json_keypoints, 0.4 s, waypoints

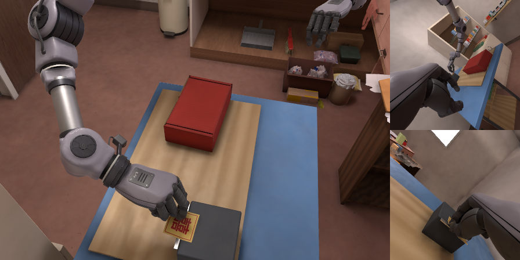R 475 -532 920, 44 10 -89, 77 46 44, 0, tips 14 43 123, 21 53 125, 5 52 126, -11 40 59, -27 38 53. L 402 109 980, 20 -49 -85, 18 87 -46, 11, tips 15 -28 124, 22 -65 125, 5 -43 74, -11 -40 66, -27 -38 60. Base. Camera 713 -725 1515, -46 47 -75, 72 70 0
{"right": {"points": [422.5, -544.4, 1026.8, 467.7, -536.5, 915.4, 483.1, -527.2, 924.2], "thumb": [14.0, 43.5, 123.4], "index": [20.9, 53.0, 124.5], "middle": [5.0, 51.5, 125.6], "ring": [-11.5, 40.5, 58.6], "little": [-27.3, 38.5, 53.5]}, "left": {"points": [378.4, 167.2, 1082.2, 404.9, 122.2, 973.1, 399.3, 95.5, 987.1], "thumb": [14.9, -28.4, 124.3], "index": [22.0, -64.6, 125.5], "middle": [5.0, -43.5, 74.1], "ring": [-11.3, -40.1, 66.3], "little": [-27.1, -37.8, 59.9]}, "base": [0.0, 0.0, 0.000]}

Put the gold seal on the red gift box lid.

{"right": {"points": [447.0, -529.3, 1042.1, 470.6, -534.5, 924.1, 487.3, -524.5, 928.7], "thumb": [21.5, 82.8, 98.3], "index": [18.9, 33.6, 114.4], "middle": [5.0, 29.4, 111.7], "ring": [-11.5, 41.5, 56.5], "little": [-27.4, 39.7, 51.2]}, "left": {"points": [378.7, 168.0, 1081.8, 405.3, 123.0, 972.7, 399.7, 96.3, 986.6], "thumb": [15.0, -28.3, 124.3], "index": [22.3, -64.8, 125.6], "middle": [5.0, -43.5, 73.5], "ring": [-11.3, -40.1, 66.4], "little": [-27.1, -37.9, 59.6]}}
